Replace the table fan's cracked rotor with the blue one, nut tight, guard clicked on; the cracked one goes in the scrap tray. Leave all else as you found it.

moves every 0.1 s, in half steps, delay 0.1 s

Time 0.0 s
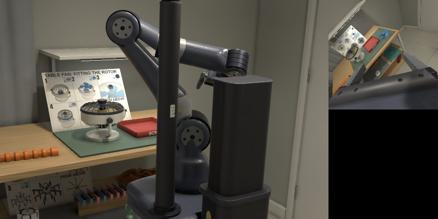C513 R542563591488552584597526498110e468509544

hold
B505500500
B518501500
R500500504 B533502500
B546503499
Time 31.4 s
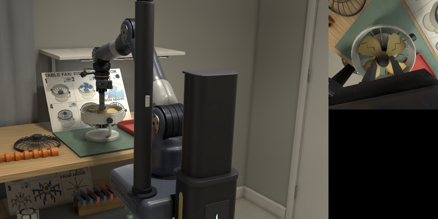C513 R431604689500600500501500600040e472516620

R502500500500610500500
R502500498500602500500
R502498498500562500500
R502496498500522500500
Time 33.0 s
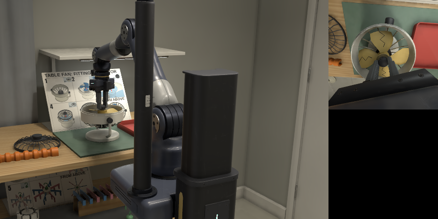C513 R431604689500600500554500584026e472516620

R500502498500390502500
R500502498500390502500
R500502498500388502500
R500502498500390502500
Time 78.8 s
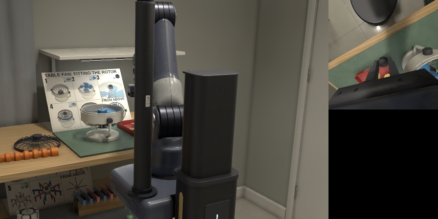C513 R475604674500600500406500466027e493501604

R437452521500490500500
R418478528500490500500
R406494531500488500500
R402502533500488500500
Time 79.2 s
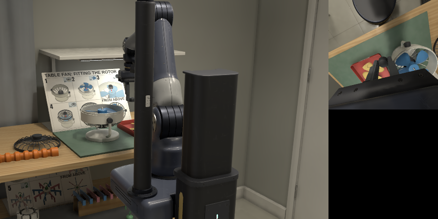C513 R462592678500600500409500459027e489502604

R402502533500488502500
R406508533500490502500
R412516530500490502500
R439526521502492502500
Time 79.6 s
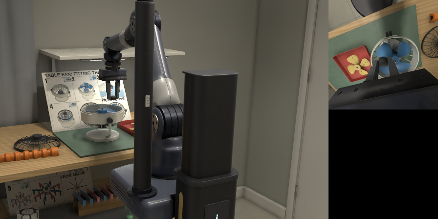C513 R441593686500600499413500451027e478509614

R467530510502494502500
R488520503
R496508502
hold
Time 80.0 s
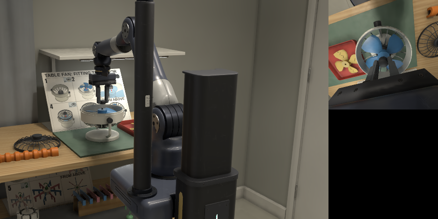C513 R431599689500600500415500447027e473515619

hold
R502498498
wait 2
R502508496
R502520496
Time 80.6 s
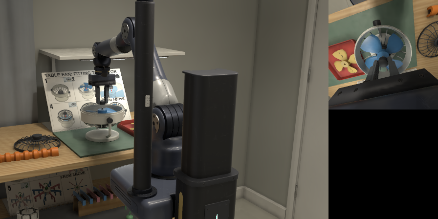C513 R431599689500600500415500447027e473515619

R502524496
R502518498
R502510498
hold
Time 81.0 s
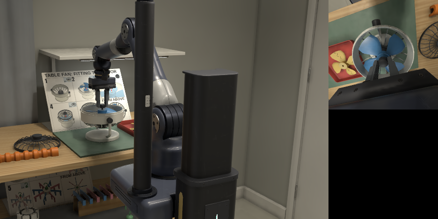C513 R431603689499600500415500447027e472515620

hold
R502498498
R502488498
R502484500
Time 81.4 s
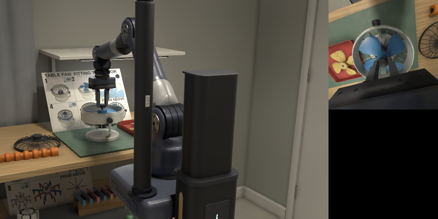C513 R431602689500600500415500447027e472515620

hold
R502496498
hold
hold
hold
